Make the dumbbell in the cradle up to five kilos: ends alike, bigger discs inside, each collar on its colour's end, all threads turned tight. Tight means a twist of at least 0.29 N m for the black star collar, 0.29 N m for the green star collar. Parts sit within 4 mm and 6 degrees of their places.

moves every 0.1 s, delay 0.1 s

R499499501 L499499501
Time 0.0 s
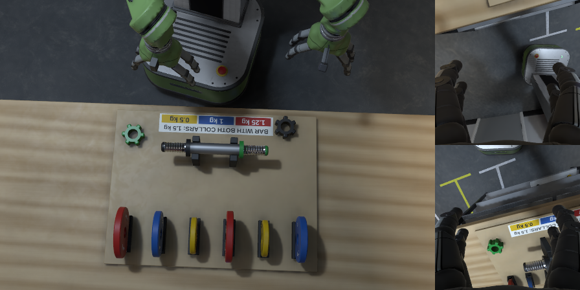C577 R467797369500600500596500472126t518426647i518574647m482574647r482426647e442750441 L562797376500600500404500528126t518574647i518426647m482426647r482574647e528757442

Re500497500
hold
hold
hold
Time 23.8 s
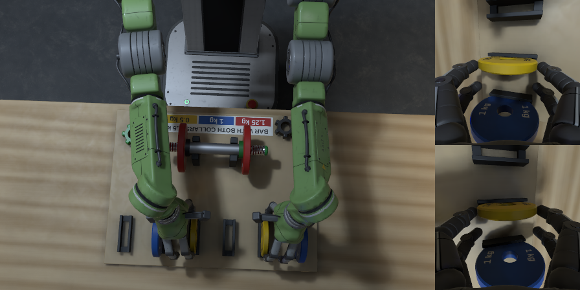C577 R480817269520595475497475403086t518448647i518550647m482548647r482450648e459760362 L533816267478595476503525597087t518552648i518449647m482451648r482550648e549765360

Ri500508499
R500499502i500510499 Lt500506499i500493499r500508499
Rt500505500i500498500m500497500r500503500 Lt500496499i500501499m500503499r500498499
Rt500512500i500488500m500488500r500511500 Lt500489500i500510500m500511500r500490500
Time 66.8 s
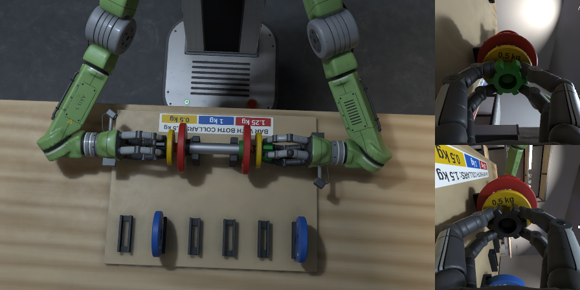C577 R463810322600501497500401485028t518476645i518521644m482525645r482479645e434788390 L531810320400500503500401515029t518522645i518477645m482478645r482523645e566780384

R500499501554500498500t501526488i500466482m500461480r500536481 L500499502445500502500t501477489i500535482m500533484r500464482
R499499501555500499500 L500500501445500502500t501478490m500532484r500465483
R499499501555500499500 L500500502445500501500
R499499501555501498500 L500500502445500502500i500534483m500532485r500466483
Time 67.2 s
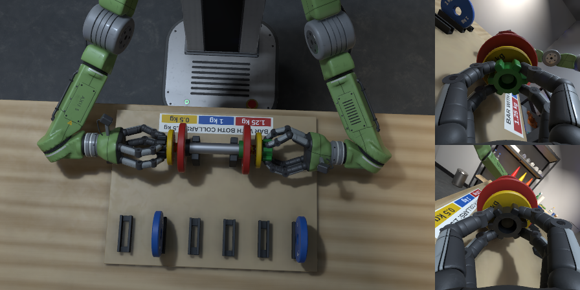C577 R463810322600501497498445416028t518477645i518521644m482524645r482479645e434784389 L530810320400500504503445583029t518522645i518477645m482478644r482523645e565784385

R499499501555501498500 L500500501445500502500
R499499501555500499500 L500500501445500502500
R499499501555500499500 L500500501445500502500
R499499501555500498500 L500500501445500501500
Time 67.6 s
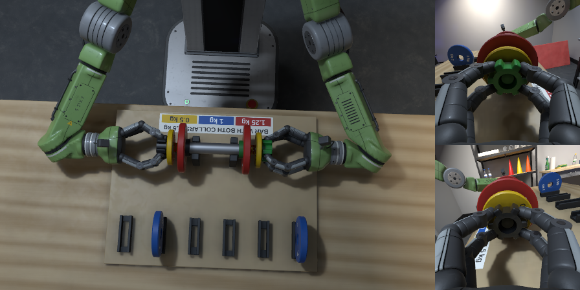C577 R463810322600500497497525403028t518477645i518521644m482524645r482479645e433779387 L530810320400499504503525597029t518522645i518477645m482478644r482523645e565788386

R499499501555500498500 L500500501445500501500
R499499500556500499500 L500500501445501502500
R499499500555500499500 L500500501445501502500
R499499501555500499500t501524490i500467483m500463482r500534483 L500500501445500501500t500479491i500533484m500530486r500468485
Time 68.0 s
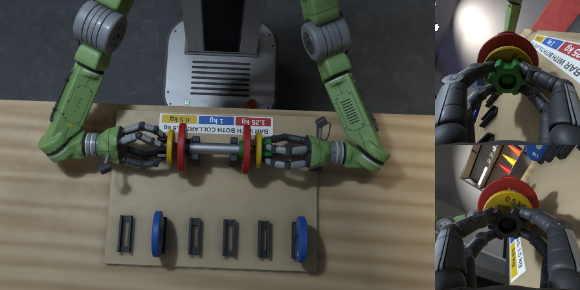C577 R464810322600500497499589455028t518477645i518521644m482524645r482479645e431772384 L530810320400500504501589546029t518522645i518477645m482478644r482523645e564791387

R499499501555500499500t500512496i500483494m500481494r500518494 L500500501445500501500t500490497i500517495m500515495r500483495
R499499501554501498500t500499500i500499500m500499500r500500501e505524511 L500500501446500501500t500501500i500500501m500501500r500499500e500500499
R499499500541501499500i500501500m500501500r500499500 L500500501459500501500i500499500m500499500r500501500
R500499501518500500500t500499500i500502500m500501500r500499500 L500499501482501500500t500502500i500499500m500499500r500502500
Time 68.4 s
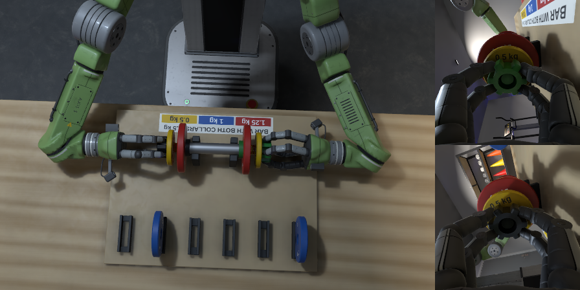C577 R464810322600499497502594535029t518475645i518521645m482525646r482478645e432774385 L530810320400500504499594465031t518523645i518476646m482477645r482523646e564792388

Rt500499500i500502500m500501500r500499500 Lt500502500i500499499m500499500r500501500
Rt500498500i500503500m500502500r500497500 L500499501500500500500t500503500i500498499m500498500r500502500
Rt501490500i500512501m500508500r500488500 Lt500509501i500491500m500489501r500510500
Rt501488501m500510500r500488501 Lt501509501i500489500m500487501r500512500
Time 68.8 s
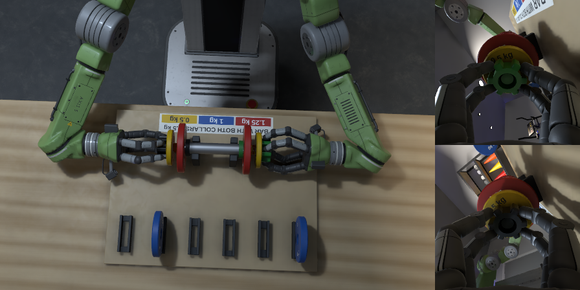C577 R464810322600500497502587550035t518473645i518524645m482528646r482476645e432775386 L530810320400501504498587451036t518526645i518473646m482475645r482526646e564792387

Rt501492501m500507500r500491501 Lt501508501i500492501m500490501r500509501
Rt500499501i500503501m500502501r500497501 Lt500502501i500499501m500498501r500501501
Rt500499500i500504500m500502500r500497500 Lt500504500i500498500m500498500r500502500
Rt500499500 Lt500503500i500498500m500498500r500501500
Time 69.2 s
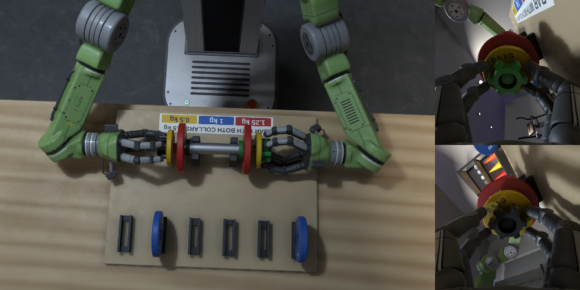C577 R464810322600500496502587550055t518464647i518535646m482536646r482465646e432775386 L530810320400500504498587451054t518535647i518465647m482465646r482536647e564792387

Ri500503500m500502500
Rt500501500i500499500m500499500r500501500 Lt500499500i500501500m500501500r500499500
R499499501483500500500t500503500i500495500m500495500r500505500 L500500501516500500500i500501500m500501500r500499500
R499499501461500501500t500501500i500500501m500499500r500501500 L500500501539500499500
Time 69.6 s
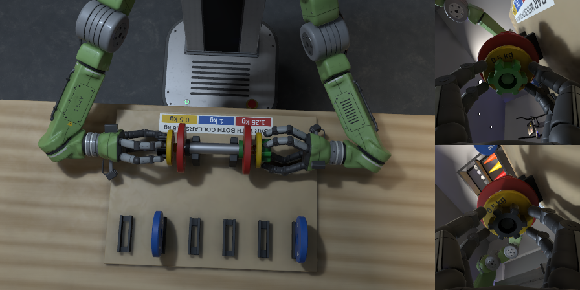C577 R463810322600500497502591540056t518463646i518536646m482536646r482464646e432776386 L530810320400500504499591460057t518536646i518464646m482463646r482536646e564792387

R500499501449500501500t500501500i500500501 L501499501551500498500
R500500501445500501500i500501500 L501499501555500498500
R500499501445500501500 L500499501555500499500
R500499501445500501500 L500500501554500499500
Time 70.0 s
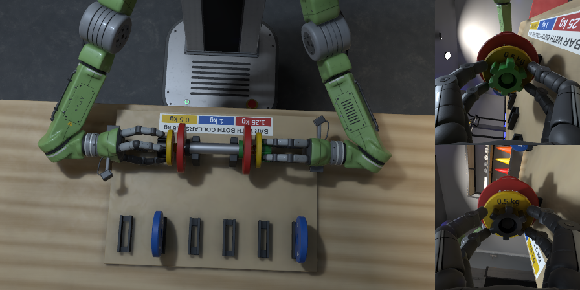C577 R463810322600500497499592462055t518464646i518536647m482536646r482464646e433781388 L530810320400500504501592538056t518536646i518464646m482464646r482536646e565789386

R500500501445500501500 L500500501555500498500
R500500501445500502500 L500499501555500498500
R500499501446500502500 L500499501554500499500
R500499501446500501500 L500499501554500499500
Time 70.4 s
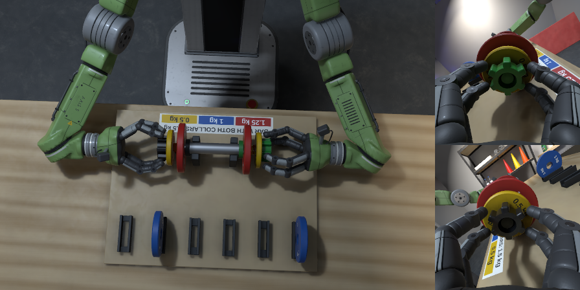C577 R463810322600500497497543410055t518464646i518536646m482536646r482464646e434784389 L530810320400500504504543590056t518536646i518464646m482464646r482536646e565787386

R500499501445500501500 L500499501555500498500
R500499502445500501500 L500499501555500498500
R500499502445500501500 L500499502555500498500
R500499501445500502500 L500499502554500498500
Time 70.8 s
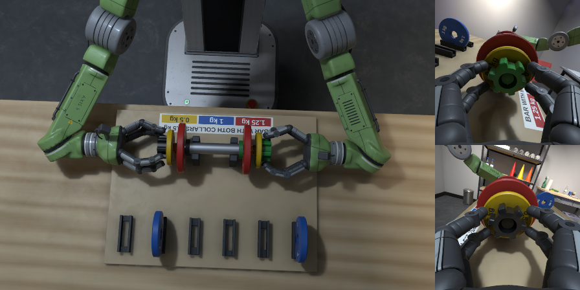C577 R463810322600500497497452412055t518464646i518536646m482536646r482464646e435789390 L530810320400500504503452588056t518536646i518464646m482464646r482536646e566781384

R500500501445500502500 L500500501554499499500
R500500501445500501500 L500500501555499499500
R500499501446500501500 L500499501555500498500
R500499501445500502500t500501500i500499500m500499500r500501500 L500499501555501498500t500499500i500501500m500501500r500499500
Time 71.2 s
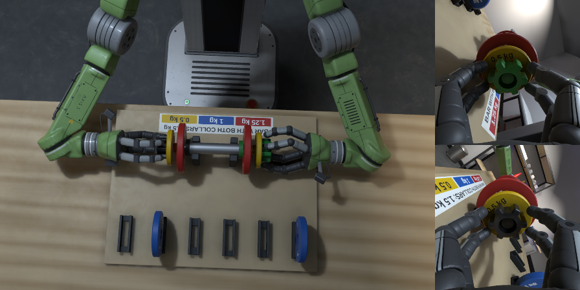C577 R463810322600500496499406467055t518464646i518536646m482536646r482464646e435791391 L530810320400500503501406533056t518536646i518464646m482464646r482536646e566777383

R500500501445500502500t500507500i500494500m500493500r500506500 L500499501554500499500t500493500i500507500m500507500r500493500
R500500501446500502500t500512500i500488500m500488500r500512500 L501499501553500498500t500488500i500512500m500512500r500488500
R501499501462500501500t500512500i500488500m500488500r500512500 L501499501538500498500t500488500i500512500m500512500r500488500
Rt500501500i500497500m500497500r500503500 L500499501t500498500i500503500m500502500r500497500
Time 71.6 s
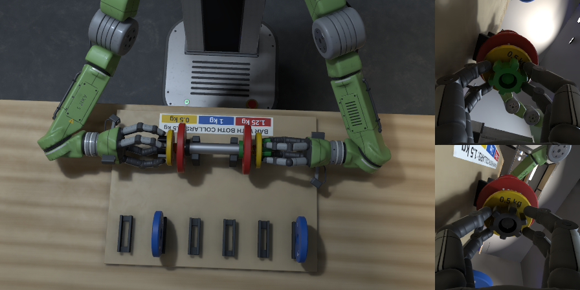C577 R463810322600501496502410544041t518472647i518529647m482529647r482471646e435793392 L530810320400500503498411455041t518528647i518471647m482471646r482529647e567771380

R501499501513500500500t500511495i500484494m500482494r500516494 L499499501486500501500t500492497i500513496m500513496r500486496
R500499501539500499500t500522490i500470486m500468485r500530486 L499499501461500501500t500483493i500527489m500526490r500473489
R500499501552500498500t500528487i500463481m500461480r500537481 L499500501448500501500t500473488i500540480m500538481r500461480
R500499501555500498500i500466483r500534483 L500500501445500502500t500474488i500539480m500537481r500461480
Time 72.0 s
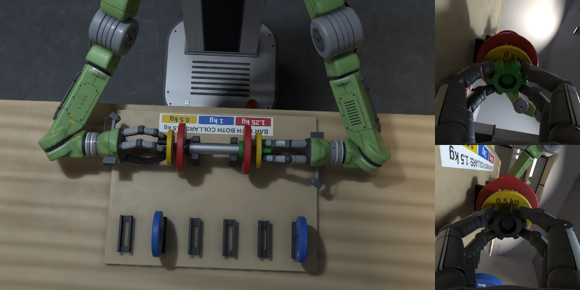C577 R464810322600501496501401514029t518476645i518521644m482524645r482478644e435792392 L530810320400500503499401485030t518523645i518476645m482478645r482524645e567773381

R499499501555500499500t500525489m500464482 L500499501445500502500i500537481m500535482
R499499501555500499500 L500499502444500501500i500535482m500533483r500463481
R499499501555500498500 L500499502445500502500t501476489r500464482
R499499501556500498500 L500500501445500502500i500535483m500533484r500465483
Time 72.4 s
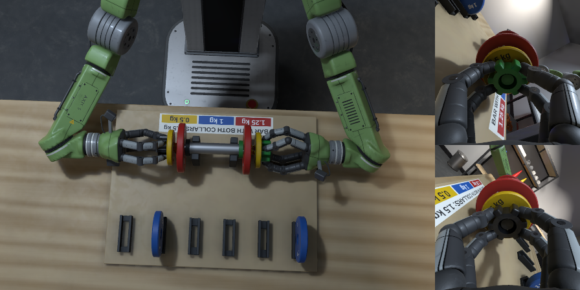C577 R464810322600501497499423436028t518476645i518521644m482524645r482479644e435790391 L530810320400500503502423564029t518522645i518477645m482478645r482523645e565779384

R499499501556500498500 L500500501445500501500
R499499501555501499500 L500500502445500501500
R499499501555500499500 L500500501445501502500t501477490i500534483m500532484
R499499501555500498500 L500500501445501502500
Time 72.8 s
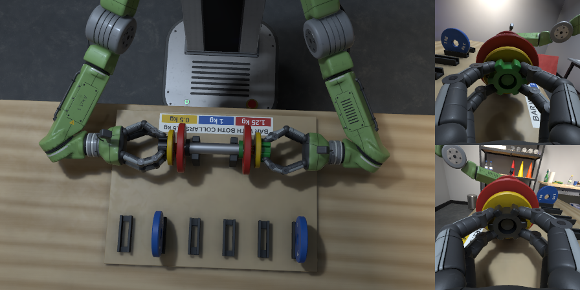C577 R464810322600501497497496400028t517477645i518521644m482524645r482479644e435787390 L529810320400500503503497600029t518522645i518477645m482478645r482523645e565784386

R499499501555501498500 L500500501445500501500
R499499501555501499500 L500500502445500501500
R499499501555500499500 L500500501445500502500
R499499501556500498500 L500500501445501502500
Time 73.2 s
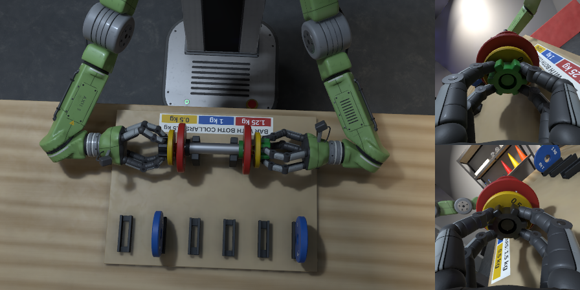C577 R465810322600500497498578438028t517477645i518521644m482524645r482479644e434782388 L529810320400500503502579562029t518522645i518477645m482478645r482523645e564789387

R499499501556500498500 L500500501445501501500
R499499501555500499500t501522491i499470486m499467485r499530486 L500500501445500501500t500479492i500531486m500529487r500468486
R499499501555500499500t501510497i500486495m500484495r500515495 L500500501445500501500t500490497i500515495m500514495r500485495
R499499501554501499500t500499500i500500501m500500501r500500501 L500500501446500501500t500501500i500500501m500500501r500500501
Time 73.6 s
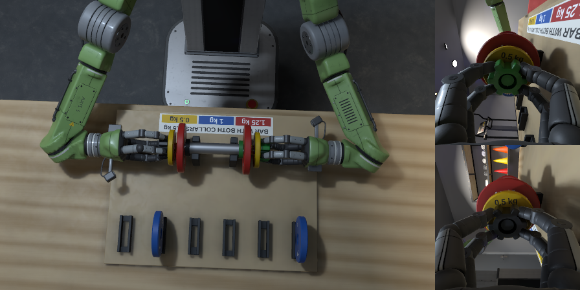C577 R465810322600500497501600506028t518476645i518521644m482524645r482479644e433777386 L529810320400500504500600493029t518522645i518477645m482478645r482523645e564791387

R499499501539501499500i500501500m500501500r500499500 L500500501462500501500i500499500m500499500r500501500
R499499501516500499500t500499500i500501500m500501500r500499500 L500499501484501501500t500502500i500499500m500499500r500502500
R500499501503500500500t500499499i500502499m500501499r500498499 L500499501t500502499i500499499m500499499r500502499
Rt500497500i500503500m500502500r500497500 L500499501501500500500t500504500i500498500m500497500r500503500
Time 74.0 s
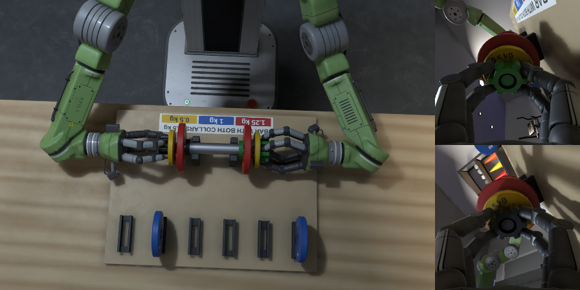C577 R465810322600499496503587550033t517474645i518524645m482527646r482477645e432772384 L529810320400500504498587450035t518525645i518474646m482476645r482526646e564792388

R499499501483500501500t500490501i500511501m500508500r500490501 L500500501517500499500t500510501i500490500m500489501r500510500
R499499501460500501500t501489502m500510501r500490502 L500500501539500498500m500488502r500510501
R500500501448500501500t501494501i500510501m500507501r500491501 L500499501552500498500m500490501r500507501
R500499501446500501500r500495501 L500499501554500499500t501503501
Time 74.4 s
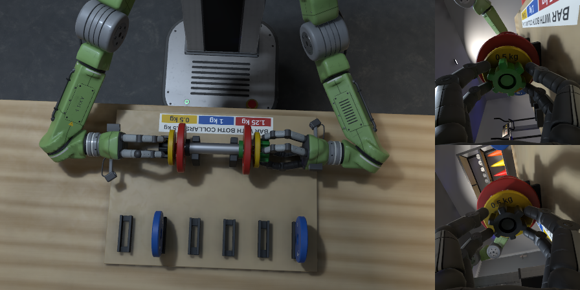C577 R464810322600499497501600503054t518463646i518534646m482535646r482467646e433776386 L529810320400500504500600498053t518534646i518465646m482465647r482535646e564791387

R500499501445500502500t500501500 L500499501554500499500i500499501m500499500
R500499501445500502500i500501500 L501499501555500498500
R501500501446500501500 L501499501555500498500
R501499501445500501500 L500500501555500499500
